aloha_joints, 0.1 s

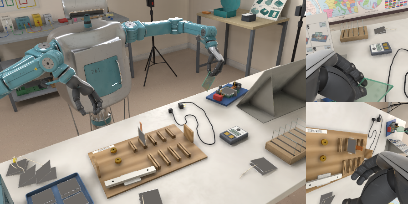R joints 81 65 -56 115 88 -74 -70, 498 -275 272, 69 -20 -69, -11 92 -37, 40, tips 15 20 124, 24 75 125, 6 75 125. L joints 75 81 -67 93 97 -57 30, 495 420 191, -4 -46 -89, -97 -18 13, 0, tips 15 -40 124, 25 -52 125, 6 -53 125. Torso joints 389. Base. Camera 1311 -622 785, -68 54 -50, 65 76 -6
[1.303, 1.410, -1.175, 1.630, 1.691, -0.991, 0.529, 0.00, 0.015, -0.040, 0.124, 0.025, -0.052, 0.125, 0.006, -0.053, 0.125, 1.405, 1.131, -0.978, 2.002, 1.528, -1.286, -1.215, 0.42, 0.015, 0.020, 0.124, 0.024, 0.075, 0.125, 0.006, 0.075, 0.125, 0.389, 0.000, 0.000, 0.000]

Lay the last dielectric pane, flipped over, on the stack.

[1.373, 1.420, -1.270, 1.612, 1.707, -0.974, 0.668, 0.00, 0.015, -0.056, 0.118, 0.023, -0.046, 0.122, 0.005, -0.044, 0.120, 1.404, 1.132, -0.978, 2.002, 1.527, -1.284, -1.215, 0.42, 0.015, 0.020, 0.124, 0.024, 0.074, 0.125, 0.006, 0.074, 0.125, 0.389, 0.000, 0.000, 0.000]
